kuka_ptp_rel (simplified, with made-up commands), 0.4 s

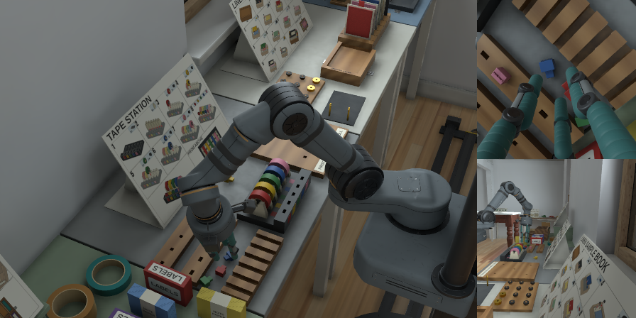R joints -21 -26 31 106 -31 67 -50, 448 234 65, -3 -29 -96, -100 8 1, 35. Torso joints 669. Base. Camera -16 1084 1232, 33 -67 -67, -90 -44 -1

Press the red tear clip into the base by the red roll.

PTP_REL {A1 -1.99, A2 1.32, A3 0.96, A4 -1.57, A5 -1.15, A6 1.29, A7 16.52}
